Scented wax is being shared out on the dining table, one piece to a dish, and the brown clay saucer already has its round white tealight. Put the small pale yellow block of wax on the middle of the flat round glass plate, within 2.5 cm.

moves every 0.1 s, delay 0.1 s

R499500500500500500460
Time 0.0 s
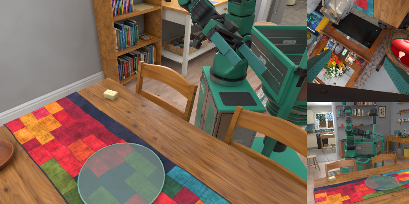C536 R568580396537529412577543547128e580495504

R494501504501500501460
R485502510503500502460
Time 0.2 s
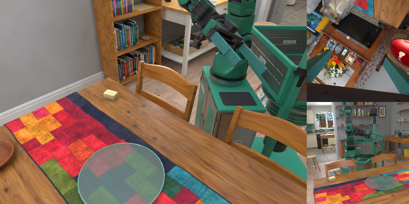C536 R568580396537529412577543547128e580495504

R474505517506500504500
R466508523510499507500
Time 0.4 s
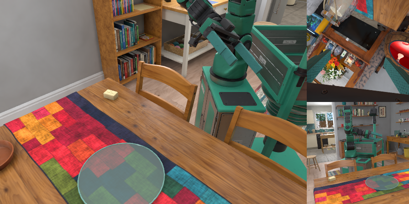C536 R564581398536532413576543548128e580495504

R460512528513499510500
R456516531515499511460
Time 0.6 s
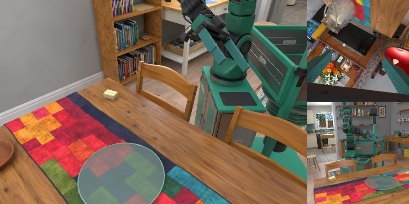C536 R557583404535541416574544552107e581495506

R454519533515499512488
R453521534516499512500
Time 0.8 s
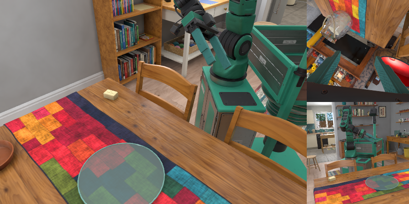C536 R548586411532553421569544557080e582495507

R454522533516500512500
R453524533516500512500
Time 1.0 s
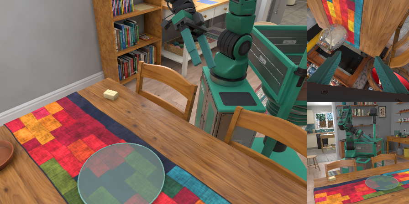C536 R538591418527563428565543562080e582495508

R455525533516499512500
R454526533516499512500
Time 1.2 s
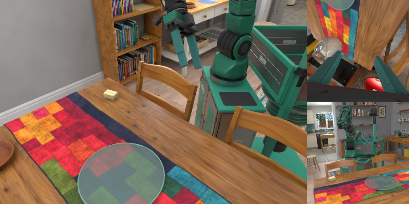C536 R528596425521573435561542567080e581495508

R455526532516499512500
R455528533516500513500
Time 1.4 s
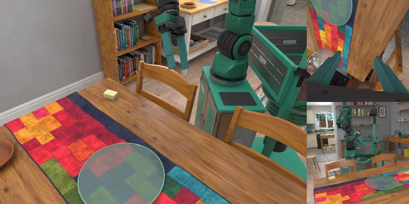C536 R519601432516581443558539572080e580495507

R455529533516500513500
R456528532516499512500
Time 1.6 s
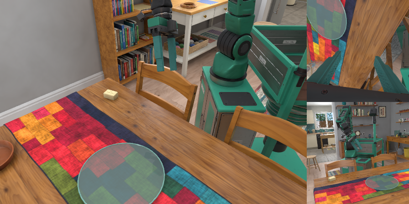C536 R510607439508588453554536576080e578495506

R455529532517499512500
R457529531516499513500
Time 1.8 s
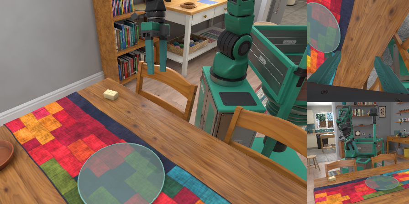C536 R501613446502593463551531580080e576496505

R457531531516499514500
R457531532516500513500
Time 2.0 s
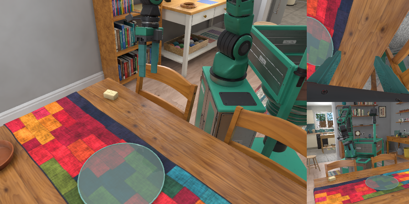C536 R492619452494596473547527584080e573496503

R457531532517500513500
R456532531517499513500
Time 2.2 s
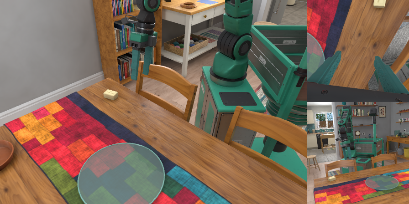C536 R483625459485598484545521587080e570497501

R458532529516499513500
R458534530516499513500e478510474
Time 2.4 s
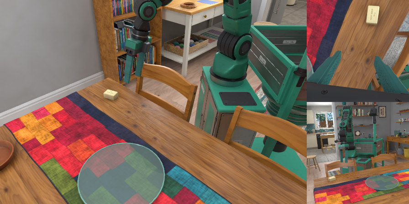C536 R474631466477597495543515589080e564499497

R462532527515499512500
R467529522513499511500
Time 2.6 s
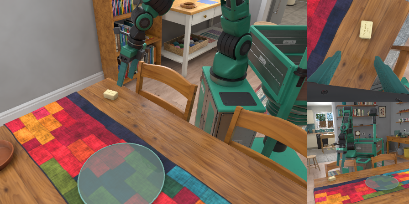C536 R466638472469595505541509591080e558501491

R473525518511499509500
R479522513508499507500
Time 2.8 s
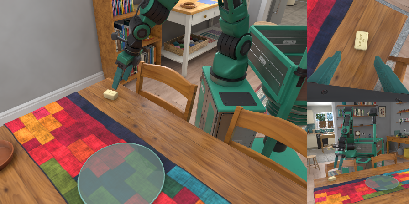C536 R460644477463592513540504591080e552504485

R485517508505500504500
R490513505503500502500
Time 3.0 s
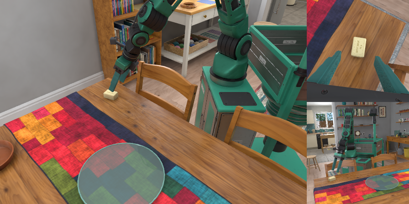C536 R456648479459590517540501592080e547507481

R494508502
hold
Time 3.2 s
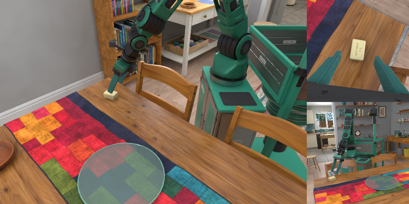C536 R454651480458589518540500592080e545509479

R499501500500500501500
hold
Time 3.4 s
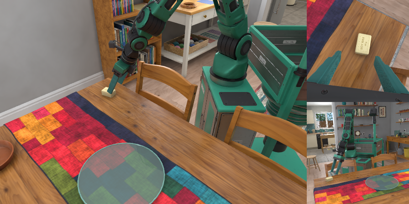C536 R454651480458589518540500592080e544510479

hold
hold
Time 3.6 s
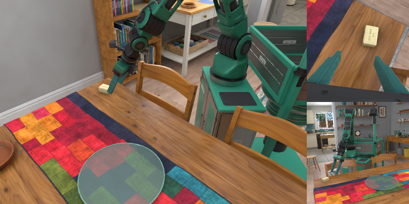C536 R454651480457589518540500592080e544510479

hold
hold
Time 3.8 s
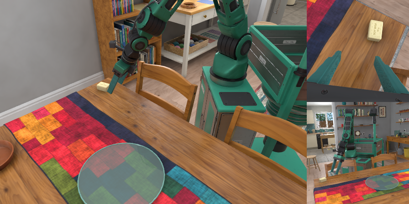C536 R454651480457589518540500592080e544510479

R491500509500501500500
R482500520
